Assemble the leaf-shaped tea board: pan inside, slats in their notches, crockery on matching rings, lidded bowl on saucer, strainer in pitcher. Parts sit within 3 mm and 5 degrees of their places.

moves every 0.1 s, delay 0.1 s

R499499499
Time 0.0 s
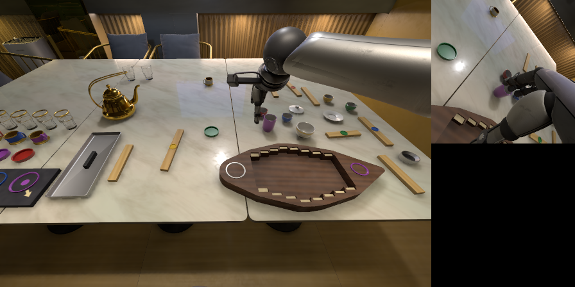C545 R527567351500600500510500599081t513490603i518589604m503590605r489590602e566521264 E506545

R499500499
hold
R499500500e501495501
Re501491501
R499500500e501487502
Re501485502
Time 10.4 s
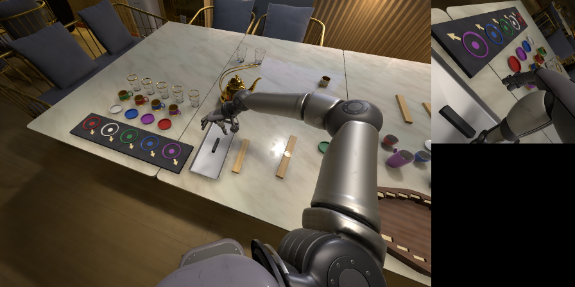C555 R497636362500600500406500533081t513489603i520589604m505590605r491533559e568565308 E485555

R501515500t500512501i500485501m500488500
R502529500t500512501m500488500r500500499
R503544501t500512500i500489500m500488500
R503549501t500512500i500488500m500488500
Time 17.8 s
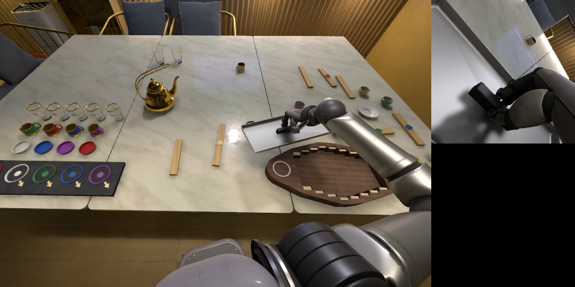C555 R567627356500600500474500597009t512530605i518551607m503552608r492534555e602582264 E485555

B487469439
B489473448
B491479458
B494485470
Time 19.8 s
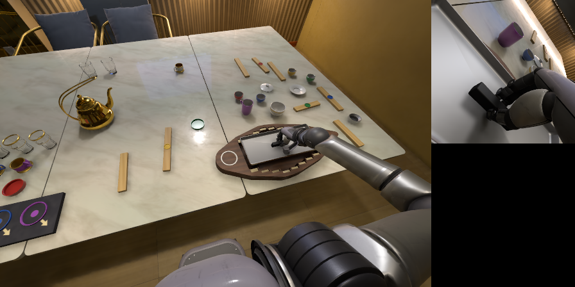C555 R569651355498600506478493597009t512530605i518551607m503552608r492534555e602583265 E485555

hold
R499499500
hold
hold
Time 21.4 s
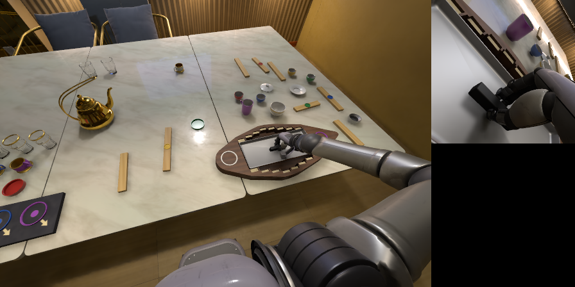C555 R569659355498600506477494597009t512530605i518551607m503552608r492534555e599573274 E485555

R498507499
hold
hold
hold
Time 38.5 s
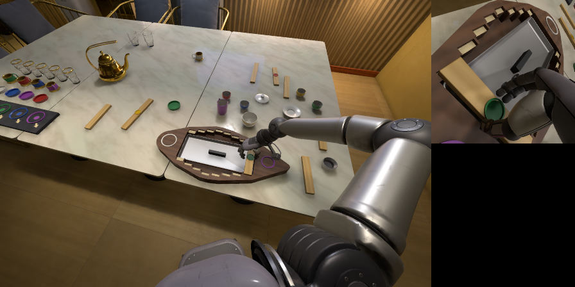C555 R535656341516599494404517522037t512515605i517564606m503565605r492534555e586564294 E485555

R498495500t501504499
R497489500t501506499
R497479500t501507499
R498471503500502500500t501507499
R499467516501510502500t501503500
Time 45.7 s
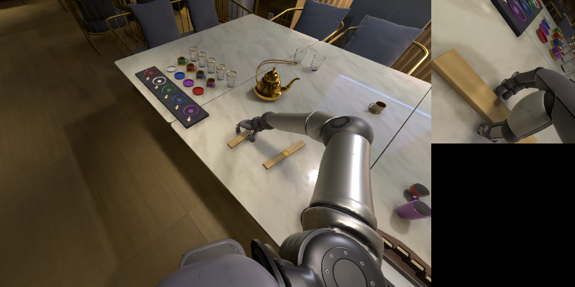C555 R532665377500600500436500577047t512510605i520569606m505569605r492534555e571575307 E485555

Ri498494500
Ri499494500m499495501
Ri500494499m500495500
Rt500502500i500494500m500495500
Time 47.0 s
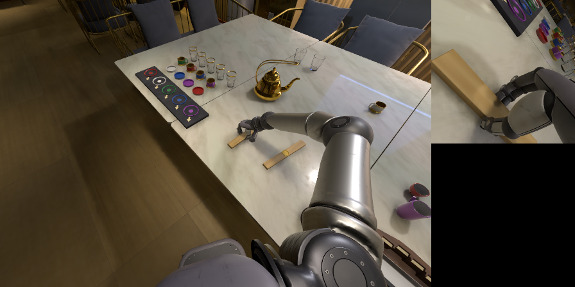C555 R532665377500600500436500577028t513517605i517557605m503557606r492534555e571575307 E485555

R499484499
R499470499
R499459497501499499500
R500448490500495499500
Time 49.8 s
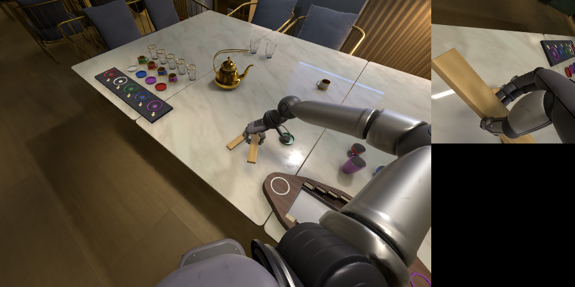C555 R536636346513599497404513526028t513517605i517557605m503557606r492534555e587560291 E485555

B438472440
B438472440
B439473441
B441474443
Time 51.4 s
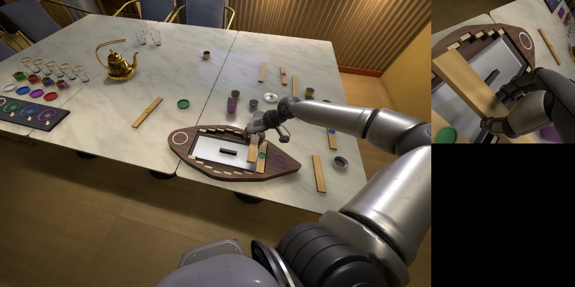C555 R536636346513599497404513526028t513517605i517557605m503557606r492534555e591560287 E485555

hold
hold
hold
R500511498500500498500
R501524497501500496500
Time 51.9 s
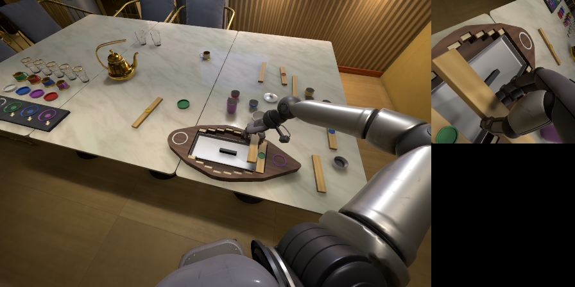C555 R536636347513599497404513526028t513517605i517557605m503557606r492534555e590560288 E485555

R501537496501500496500
R501543496501500496500
R500539497
R500530498
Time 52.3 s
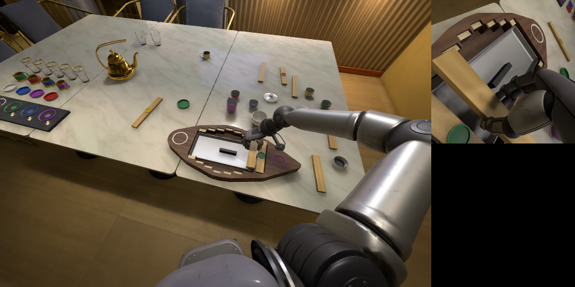C555 R537647346517598498405517526028t513517605i517557605m503557606r492534555e588561291 E485555

R499518499
hold
R499503499
hold
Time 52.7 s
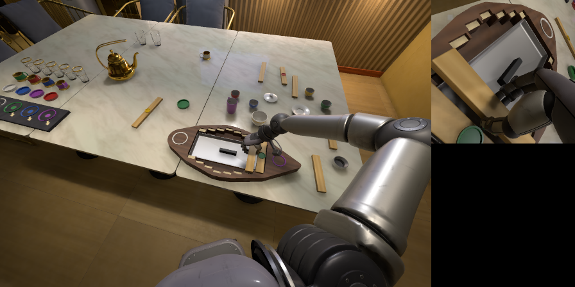C555 R537653346518598498405518526028t513517605i517557605m503557606r492534555e586563293 E485555

hold
hold
R499501499
R499503499
R499505499
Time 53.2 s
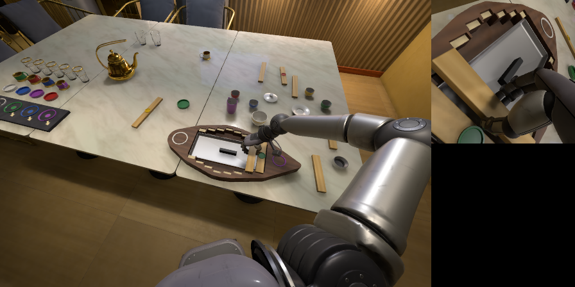C555 R537654345518598498405518526028t513517605i517557605m503557606r492534555e586563294 E485555

R498506500
hold
hold
hold
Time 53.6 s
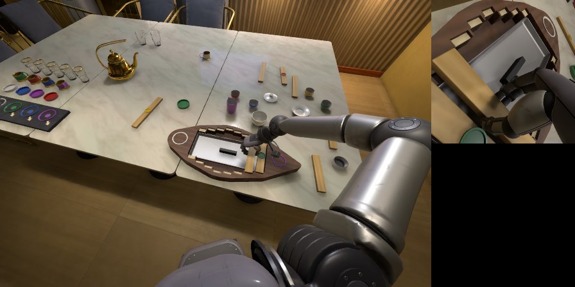C555 R536656346518598498405518526028t513517605i517557605m503557606r492534555e585564294 E485555

hold
Rt498496500i500505500m500505500
Rt498493499i500504499m500504499
Rt498491499
Rt498491499i500504500m500505500
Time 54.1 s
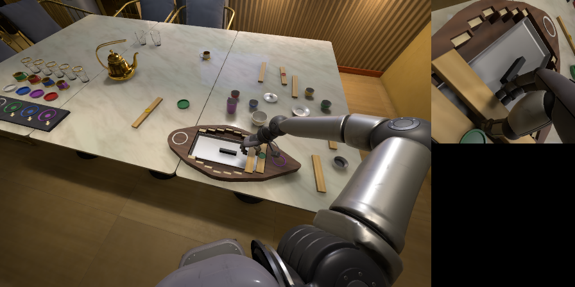C555 R536656346518598498405518526034t512513605i517560604m503560605r492534555e585564295 E485555

R500500499t499492499i500503501m500504501
Rt500494500i500501501m500502501
Rt500495500
hold
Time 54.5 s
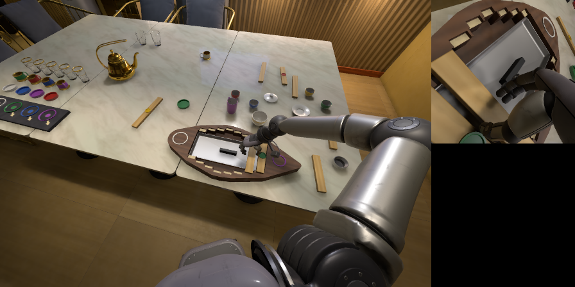C555 R536656346518598498405518526040t512511604i517563605m503564606r492534555e585564295 E485555

hold
R500496499
R500490499
R502480500500501500500
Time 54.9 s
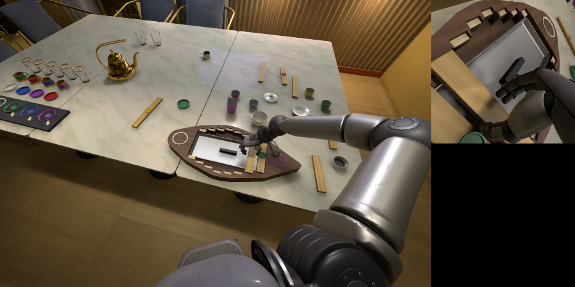C555 R536655346518598498405518526040t512510605i517562605m503564606r492534555e585564295 E485555

R508472501500502501500
R526474505501506503500t500497500
R547481509502509505500i500501500
R563488513502512507500t500499500m500501500
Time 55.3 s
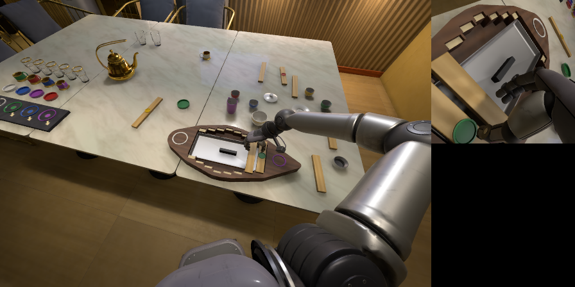C555 R541648347516599498406516529044t512506605i517562605m503564606r492534555e588562291 E485555

R571491514502514508500
R572493514502514508500
R571493514502514508500m500500499
R562494512502513507500
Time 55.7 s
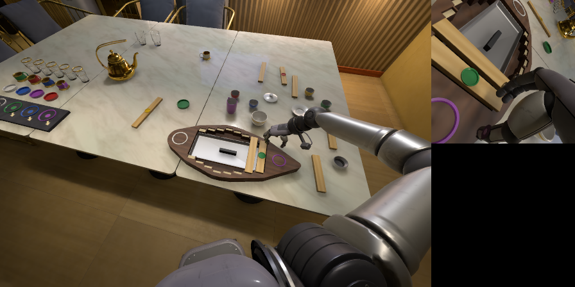C555 R562645352507600499410507543045t512506605i517563605m503564606r492534555e596568280 E485555

R552496510502511505500
R537497507501508503500
R524497505501505502500
hold
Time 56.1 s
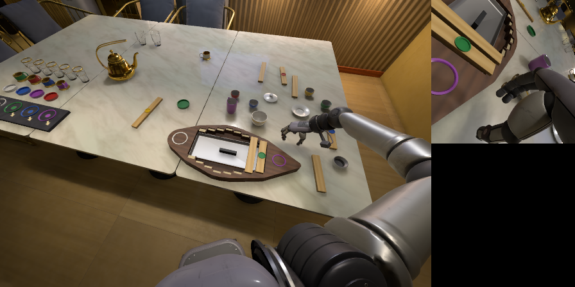C555 R578644355501600500415501553045t512506605i517563605m503564605r492534555e598571277 E485555

hold
hold
hold
hold
B500498501
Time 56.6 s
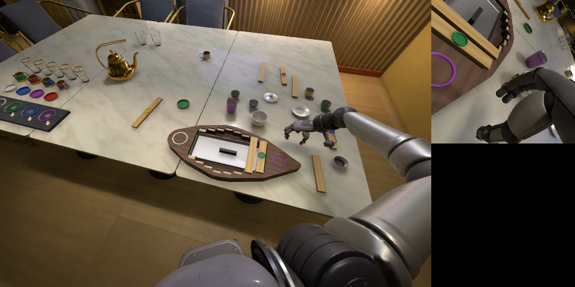C555 R580644355500600500416500555045t512506605i517563605m503564605r492534555e598571277 E485555

B498492503
B494483507
B491474511
R502500499 B489465515
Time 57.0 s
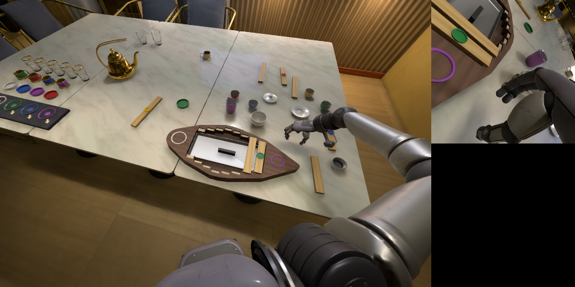C555 R581644355501600500416500555045t512506605i517563605m503564605r492534555e598571276 E485555

B487457518
B485451521
B483446523
B482441525
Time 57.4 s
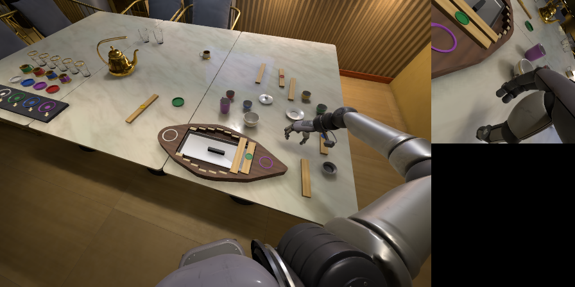C555 R581644355500600500416500555045t512506605i517563605m503564605r492534555e596571276 E485555

B481437526
B480435527
B480434528
B480434528
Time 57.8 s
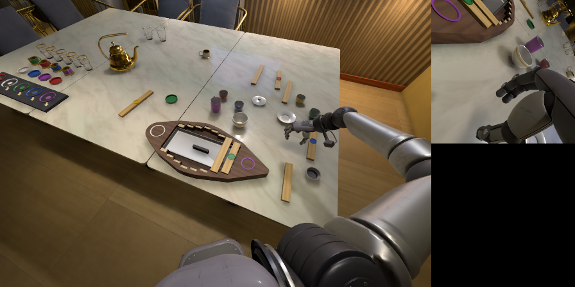C555 R580644355500600500416500555045t512506605i517563605m503564605r492534555e595571276 E485555

B481436527
B482439525
B483443524
B484448522
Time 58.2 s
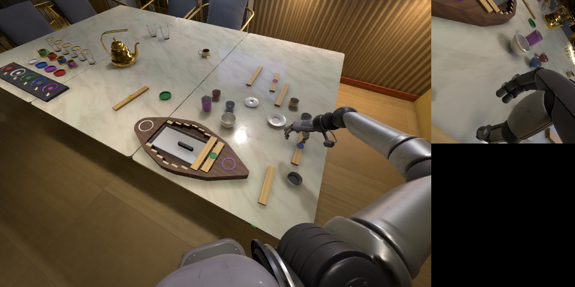C555 R580644355500600500416500555045t512506605i517563605m503564605r492534555e595571276 E485555

B485454520
B488461516
B490469513
B493478509
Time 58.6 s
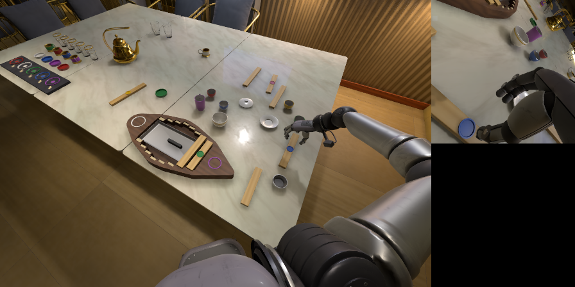C555 R580644356500600500416500555045t512506605i517563605m503564605r492534555e596571277 E485555

B496486506
hold
hold
hold
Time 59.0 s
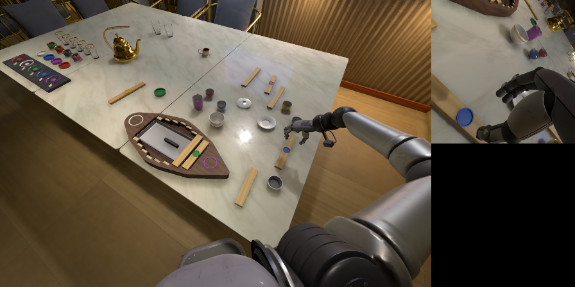C555 R580644355500600500416500555045t512506605i517563605m503564605r492534555e597571277 E485555

hold
hold
hold
hold
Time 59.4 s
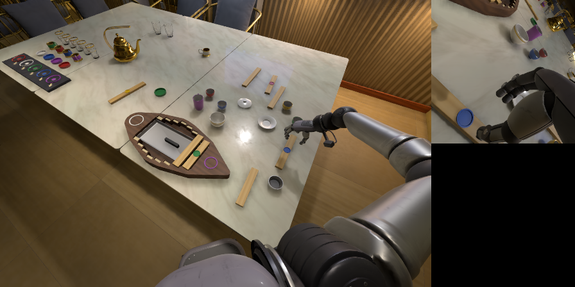C555 R580644355500600500416500555045t512506605i517563605m503564605r492534555e598571277 E485555

R499500499t501502500i502503500m501503500
R499507499t501503500i503506500m502506500
R500516499t501503500
R500526499
R500533499
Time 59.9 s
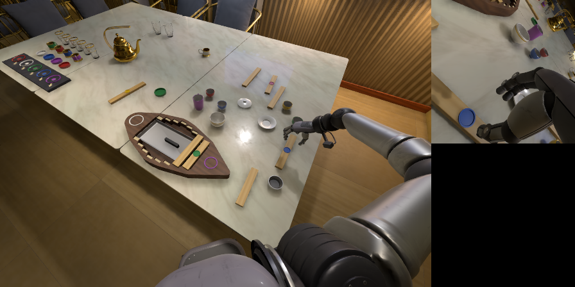C555 R580646355500600500416500555048t512508605i520568605m505569605r492534555e598571278 E485555

R500532499500499500500i500501500
R500527499
R499517500
hold
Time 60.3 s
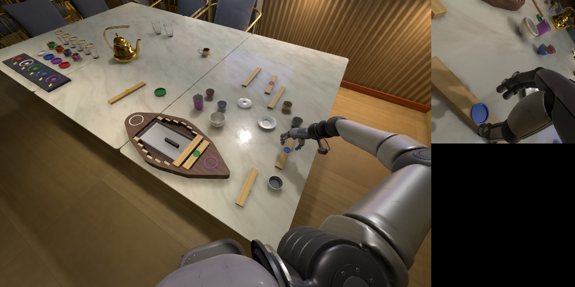C555 R581656355500600500416500554048t512509605i520569605m505570605r492534555e595572283 E485555

hold
hold
hold
R499506499
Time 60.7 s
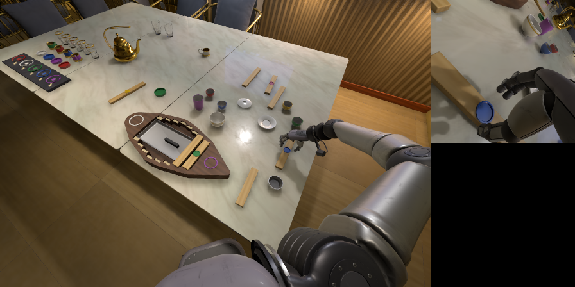C555 R581658355500600500416500554048t512509605i520569605m505570605r492534555e594573284 E485555

R499513500500501500500
R499518500
R499518500
R499513499
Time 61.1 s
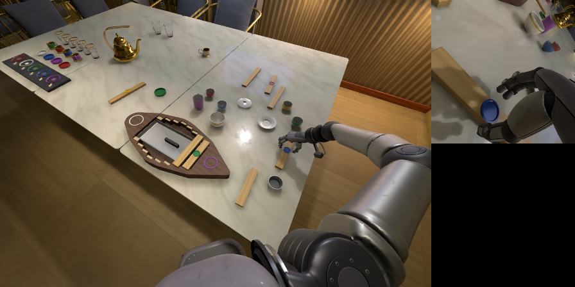C555 R581662355500600500416500554048t512509605i520569605m505570605r492534555e593574286 E485555

hold
hold
hold
R500499499
hold
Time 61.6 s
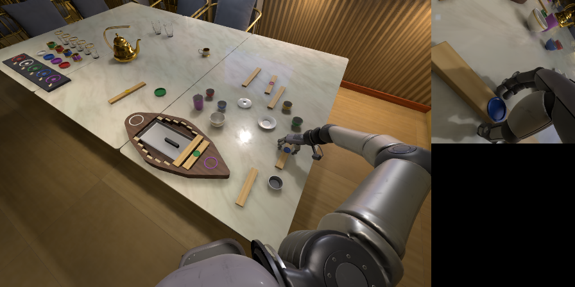C555 R581665355500600500416500555048t512509605i520569605m505570605r492534555e592575287 E485555

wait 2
Rt502512500i498496500m498496501
hold
Ri498496501m499496501
Ri499496500m500495500
Ri500495500m500495500
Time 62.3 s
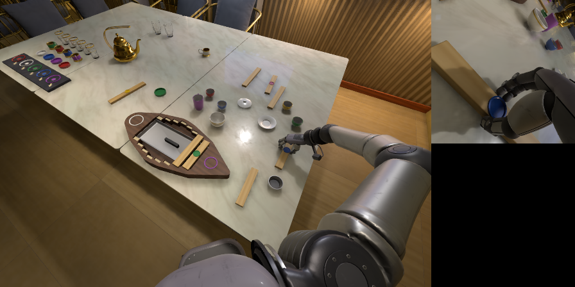C555 R581665355500600500416500555035t514519605i518566605m503566606r492534555e592575287 E485555

Ri500494500m500494500
Rt500501500i500495500m500494499
Rt500502500i500495500m500494499
Rt500504499i500494499m500493498
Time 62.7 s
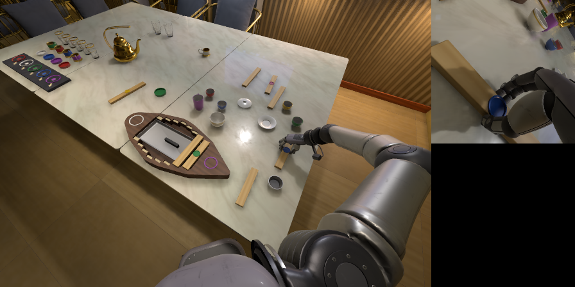C555 R581665355500600500416500555030t514519605i518561606m503561606r492534555e592575287 E485555

Rt499506499m500493498
Rt499507499m500493498
Rt499509499m500493498
Rt499511499
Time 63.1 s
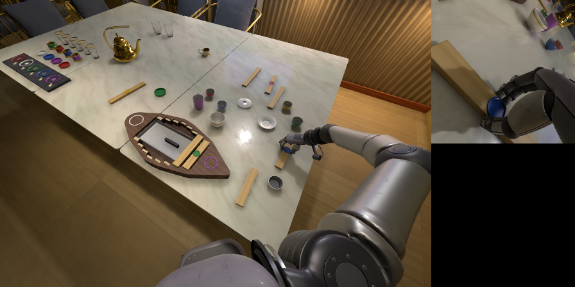C555 R581665355500600500416500555028t514518605i518559605m503558605r492534555e592575287 E485555

hold
R499498500
R499492500
R499483500
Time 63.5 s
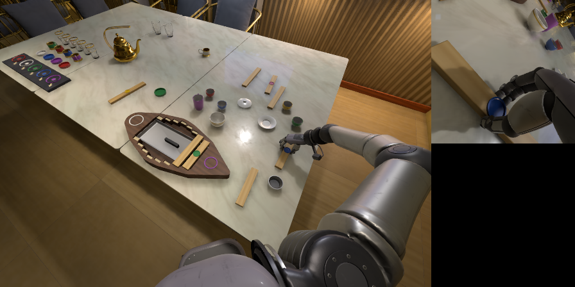C555 R581665355500600500416500554028t514518606i518559605m503558605r492534555e592575287 E485555

R497469500
R492458500500501500500
R473458502498505499500
R452464505497509497500
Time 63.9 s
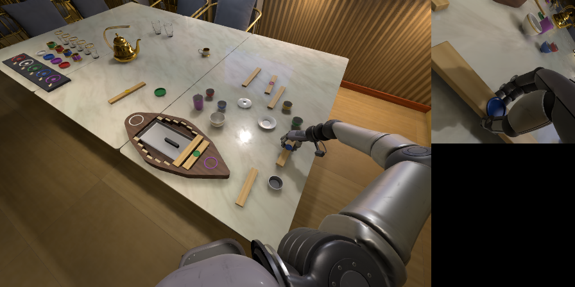C555 R580657355500600500416500555028t514518606i518559605m503558605r492534555e594572284 E485555

R435473509496512496500
R426479510497514496500
R423483510497515496500
R424485509496515496500e458456538
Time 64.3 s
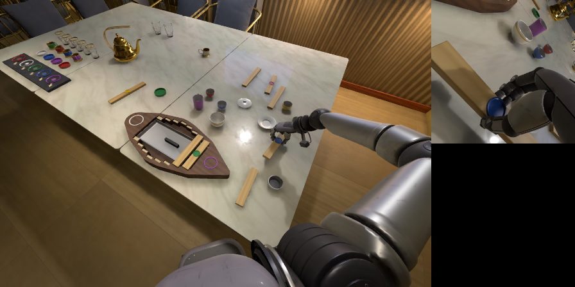C555 R563648358504600496423505563028t514518606i518559605m503558605r492534555e593565284 E485555

R433487507496513496500e452457537
R443490506497511497500
R459493503498508498500
R473495502
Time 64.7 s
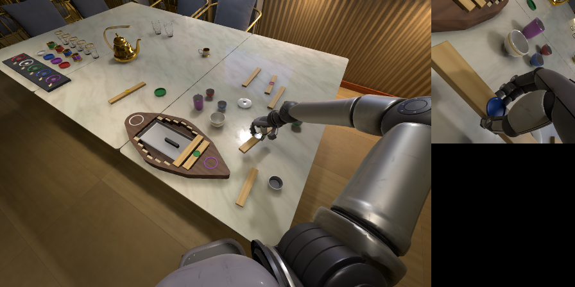C555 R542644360508599491433512574028t514518606i518559605m503558605r492534555e579551296 E485555

R485497500499503500500
hold
R497499500500501500500
hold
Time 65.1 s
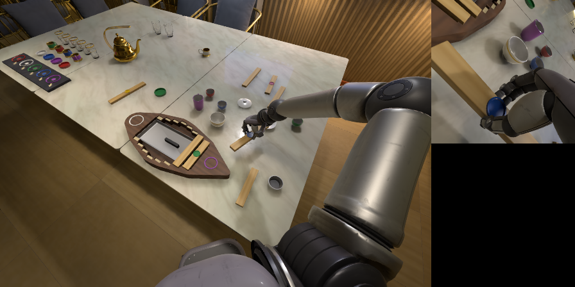C555 R535643361508599490437513576028t514518606i518559605m503558605r492534555e573547300 E485555

hold
hold
B500501501
B501507510
